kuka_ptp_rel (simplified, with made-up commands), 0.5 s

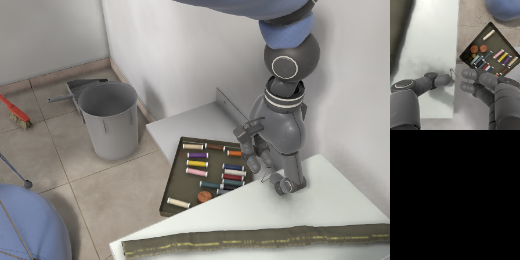R joints -7 117 -16 114 -57 16 38, 519 -688 743, 1 3 -100, 21 98 3, 20, tips 0 -21 157, 15 21 160, -15 21 160. Torso joints 462. Camera 95 -1001 1318, 46 58 -67, 78 -63 0

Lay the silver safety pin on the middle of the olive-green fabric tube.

PTP_REL {A1 2.08, A2 -0.02, A3 -2.22, A4 -0.89, A5 0.23, A6 1.16, A7 -1.54}
GRIP(24.3)
SET_thumb({thumb_x 0.0, thumb_y -1.6, thumb_z 1.2})
